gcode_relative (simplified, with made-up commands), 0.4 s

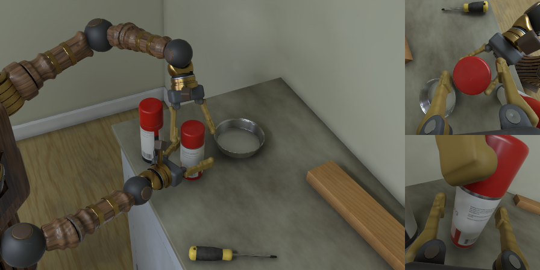R 557 332 79, 37 92 -10, 93 -37 0, 100. L 556 326 156, 36 -43 -82, -76 -65 0, 90. Camera 864 -582 1071, -21 69 -69, 94 33 4

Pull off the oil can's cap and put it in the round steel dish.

T1 G91 G1 X-0.1 Y0.8 Z-0.3 A0.0 B-0.1 C0.2 S52.3
T2 G91 G1 X0.0 Y0.0 Z0.0 A0.0 B0.0 C0.0 S51.7
